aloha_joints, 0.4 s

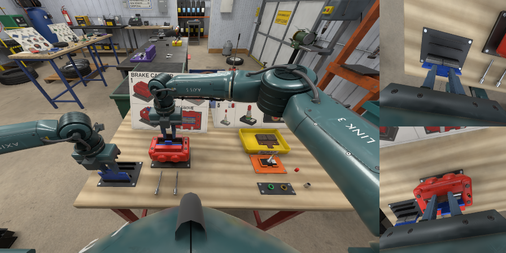R joints 97 -5 -103 67 -78 81 -110, 476 84 1030, -1 -1 -100, 0 -100 1, 25. L joints 92 71 -106 126 -97 79 -124, 348 284 983, 0 0 -100, 0 -100 0, 29. Torso joints 479. Base. Camera 112 0 1412, 73 0 -68, 1 -100 0
[1.614, 1.241, -1.854, 2.207, -1.701, 1.370, -2.170, 0.26, 1.688, -0.079, -1.802, 1.167, -1.362, 1.407, -1.927, 0.23, 0.479, 0.000, 0.000, 0.000]

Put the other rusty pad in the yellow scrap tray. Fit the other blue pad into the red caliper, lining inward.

[1.626, 1.245, -1.844, 2.212, -1.686, 1.385, -2.171, 0.00, 1.698, -0.077, -1.795, 1.170, -1.356, 1.416, -1.926, 0.00, 0.479, 0.000, 0.000, 0.000]
